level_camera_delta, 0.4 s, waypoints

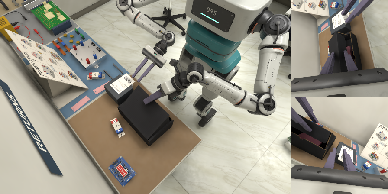R -74 771 553, -66 37 -66, -76 -29 59, 25. L -8 748 409, -67 75 -2, 62 57 55, 36. Base. Camera 888, -3 87 49, 100 4 0

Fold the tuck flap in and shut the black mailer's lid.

R499500500500501500500 L505519504494501507524 B500500500
